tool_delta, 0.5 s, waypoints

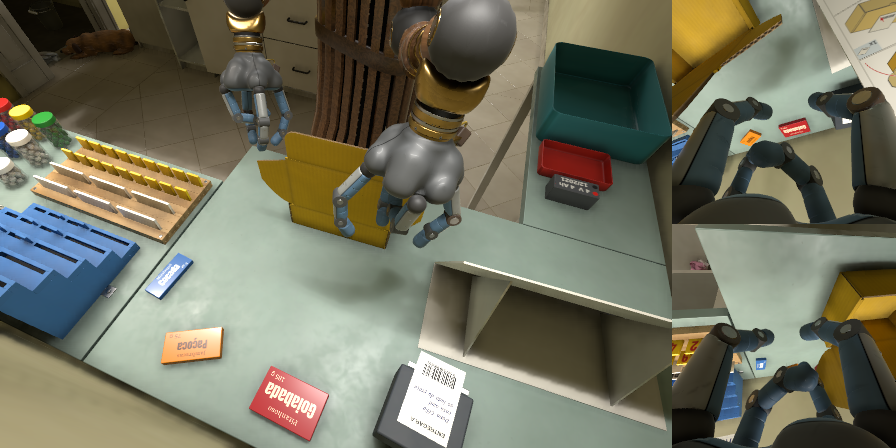R -180 533 612, 0 87 -49, 43 -44 -78, 55, tips 0 -32 179, 42 0 179, 0 42 179, 25 0 114. L 81 442 295, -19 96 -19, 98 19 -5, 95, tips 0 57 179, 35 0 179, 0 -57 179, 25 0 114. Base. Camera 1463, 1 82 58, 100 -1 0

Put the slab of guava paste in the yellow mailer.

R500500500500500500501i500500501m500501500r500500500 L383402610490507531501t500500501i500500500m500500500r500500500 B500500500
